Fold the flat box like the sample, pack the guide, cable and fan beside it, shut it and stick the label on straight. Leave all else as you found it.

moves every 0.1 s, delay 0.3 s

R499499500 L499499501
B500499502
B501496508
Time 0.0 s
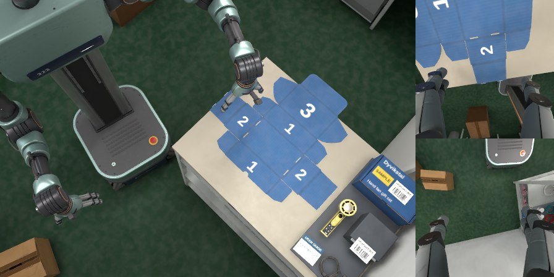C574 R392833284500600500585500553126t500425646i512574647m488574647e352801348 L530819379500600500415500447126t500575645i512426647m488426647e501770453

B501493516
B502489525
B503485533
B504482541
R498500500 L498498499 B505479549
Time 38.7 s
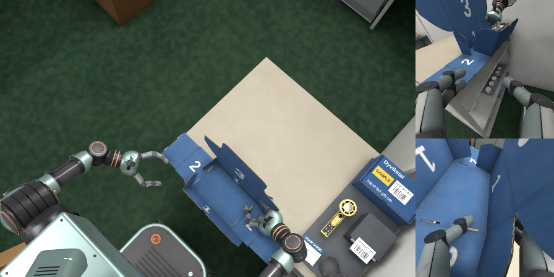C574 R539848293452556567559464572039t500472645i512527646m488528647e511798200 L458849320593530478470522407067t500542645i512459647m488459647e360790279

Ri500497499 L508525507
L511515510
L516506513
L522499517500500500500
L520496515
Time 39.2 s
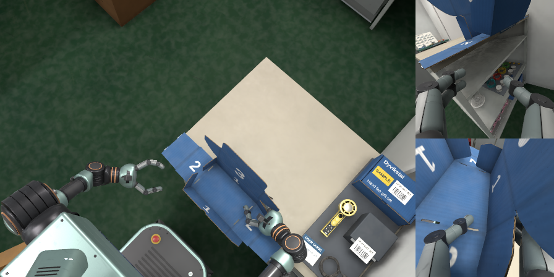C574 R539848293452556567559464572039t500471645i512528647m488528647e511798200 L455867319598520498491533406067t500542645i512459647m488459647e371796275

L511497509
L502494502
L497485498501501500500
Ri500498500 L495477497502502500500
L496474499502503500500
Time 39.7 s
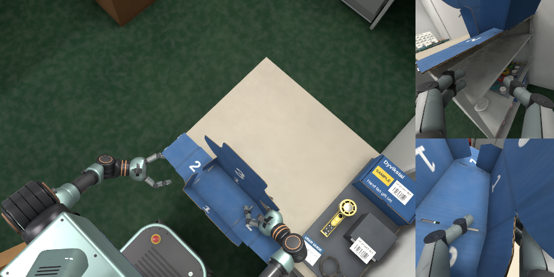C574 R539848293452556567559464572039t500471645i512528647m488528647e511798200 L463868325598520498491533406067t500542645i512459647m488459647e378798280

Rt500495502 L499474500503503500500
L502473499504504500500
Ri500497499 L504475497504504500500
L506476496504504499500
L507476493504505499500
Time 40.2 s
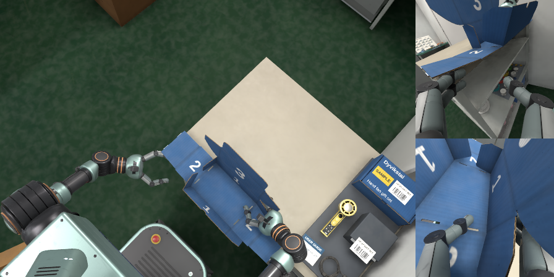C574 R539848293452556567559464572040t500471645i512528647m488528647e511798200 L462857324598521495487536408067t500542645i512459647m488459647e369795277

L509477492505506499500
L511479490505507499500
L512481489505507499500
L514482487505508499500
L515484486505508499500
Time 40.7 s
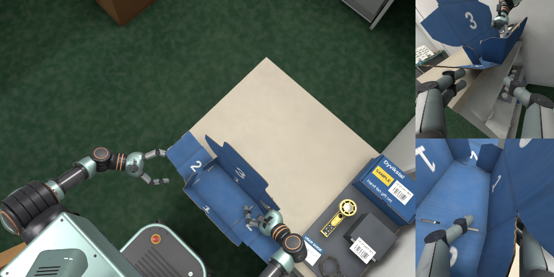C574 R539848293452556567559464572040t500472645i512529647m488528647e511798200 L465844321597521488480544412067t500542645i512458647m488459647e363792277

L516487485505508499500
L516490485505508500500
L516493485504508500500i500501499
Ri500496499 L516496486503507500500
Rt500494501 L515498488503506500500
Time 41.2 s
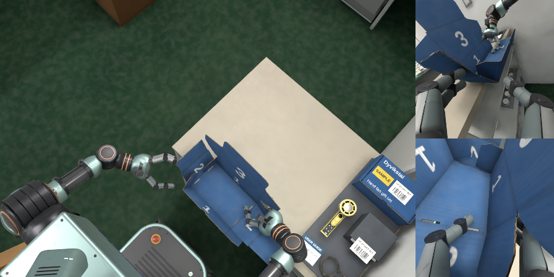C574 R539848293452556567559464572040t500472645i512529647m488528647e511798200 L472835314595521477469552420067t500542645i512458647m488459647e365793275

L515499488503505500500i500501500
L512499491
hold
hold
Li500500501
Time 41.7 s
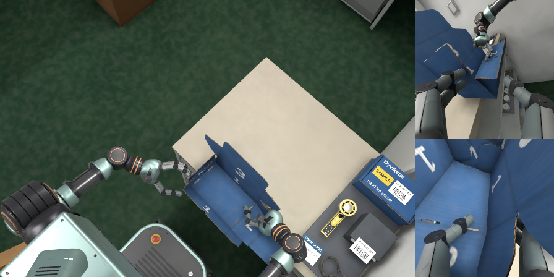C574 R539848293452556567559464572040t500471645i512528646m488528647e511798200 L479833306592523467460557428067t500542645i512459646m488459647e372796272

hold
Rt500495502 L505499502502503501500
L511496507506507503500
L516494510509510505500
L516494509510511506500
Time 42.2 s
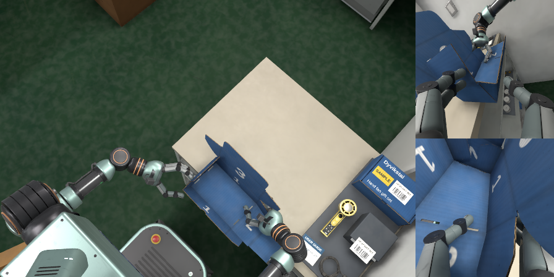C574 R539848293452556567559464572040t500471645i512528646m488528647e511798200 L481833305592523467460557428067t500542645i512459647m488459647e374797271

L514497507511511507500
L512499504512512508500
L511501501512512509500
Ri500496500 L511503498512512511500
L510506497511511514500t500500501
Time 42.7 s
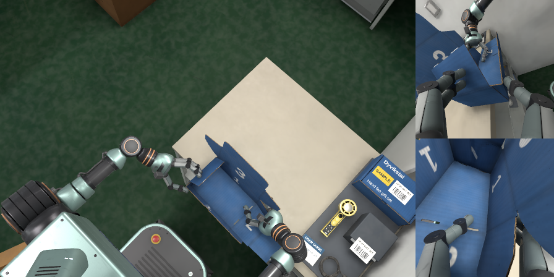C574 R539848293452556567559464572040t500471645i512528646m488528647e511798200 L487831309583536457444563446067t500543645i512459647m488459647e383800278

L509508498510509516500
L505508499511509515500m500501500
L500506501513511512500t500499500
Ri500496499 L498503504515513509500
L500502507516513506500
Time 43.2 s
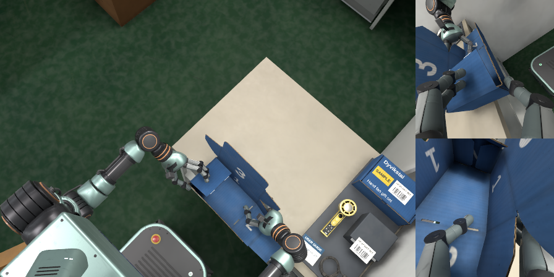C574 R539848293452556567559464572040t500471645i512528647m488528647e511798200 L491833308565558452425559469068t500543646i512459647m488458647e399802280

L502502507512511504500t500499500m500502500
L502501504m500502500
L501501502502501501500
Lm500502500
hold
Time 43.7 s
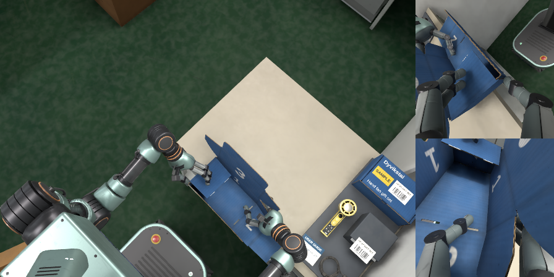C574 R539848293452556567559464572040t500471645i512528647m488528647e511798200 L491836310544580459413549502067t500543646i512459647m488458647e412801278

hold
L500502500504507497500t500495500i500505500m500501500
L499503501508513493500m500501500
L499504500510516490500i500505500m500499500
Ri500497499 L499504500511516490500t500495500i500505500m500500499
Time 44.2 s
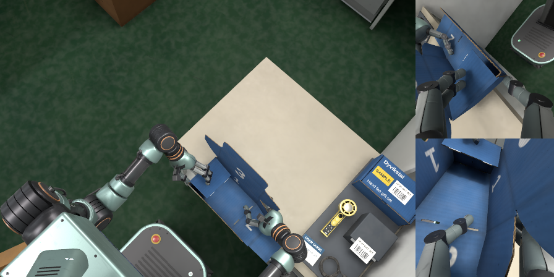C574 R539848293452556567559464572040t500471645i512528647m488528647e511798200 L491836311543581460412548504067t500542646i512459647m488458647e413801277

L499504501511516491500t500495500i500505500m500501500
L499505501510516491500t500494499i500501499m500501500
L501507503509514494500t500494500
Ri500497499 L503509505510511497500t500494500
Rt500495501 L505510506510510498500t500495500i500501500
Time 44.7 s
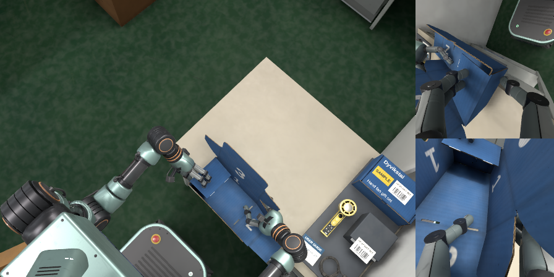C574 R539848293452556567559464572040t500471645i512528647m488528647e511798200 L491838311545581462426557535057t500535646i512465647m488458646e411802276

L505511507509509499500t500494499i500500501
L505510508506506501500t500494499
L505509508503503502500t500495500
L506509508501501503500t500496500i500500499
L505509508500501503500t500496500i500500499
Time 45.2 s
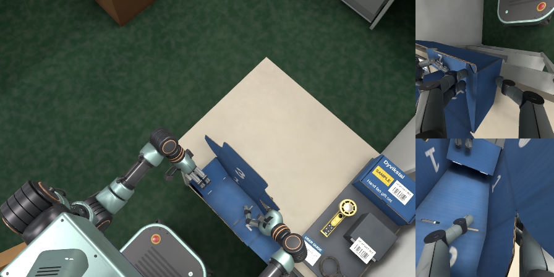C574 R539848293452556567559464572040t500471645i512528646m488528647e511798200 L492842313543584467440554559049t500527646i512463646m488458646e413801275

Rt500496502 L503505507t500496500
L501503506500500501500t500496500
L501502505t500496500i500501500
L501502505t500496500i500501500
Lt500496500
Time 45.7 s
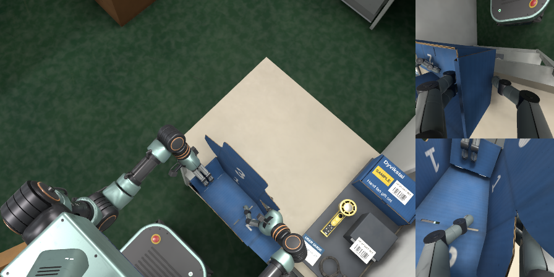C574 R539848293452556567559464572040t500471645i512528646m488528647e511798200 L494847317538586467441550563044t500520645i512460646m488458646e417800279

Lt500496500i500501500
Rt500495501 Lt500496500i500501500
Lt500496500
Lt500496500
R500508500 Lt500497499i500504500m500504500
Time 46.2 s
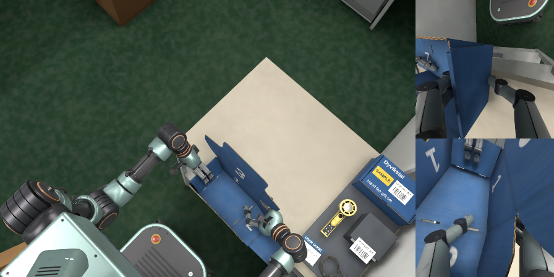C574 R539848293452556567559465572039t500472645i512528646m488528647e511798200 L495848319538586467440550563038t500514645i512459646m488458646e418800281

L500502500t500490495i500511499m500511499
Rt500495502 L500504500t500482490i500518498m500517498
L500505500t500481489i500517497m500516497
L501505499t500481491i500514498m500513498
L502504499t500483492i500511498m500510498
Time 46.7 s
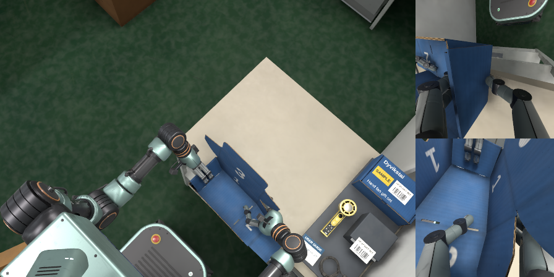C574 R539848293452556567559464572039t500471645i512528646m488528647e511798200 L494848319538587468440550563027t500508644i512464646m488464646e418800281

Ri500496500 L502505498t500484493i500512498m500511499
L502506498
L502505498m500512498
L502500498
L502496497
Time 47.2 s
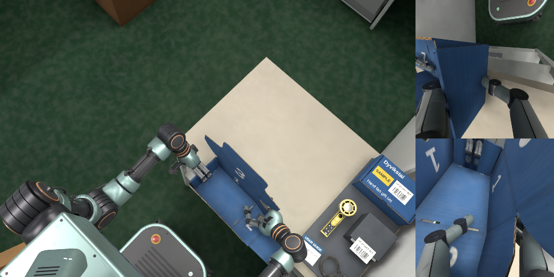C574 R539848293452556567559464572039t500472645i512528647m488528647e511798200 L494849320538587468440550563015t500502642i512470645m488470645e417800281

L503495497
hold
hold
Ri500497499
hold
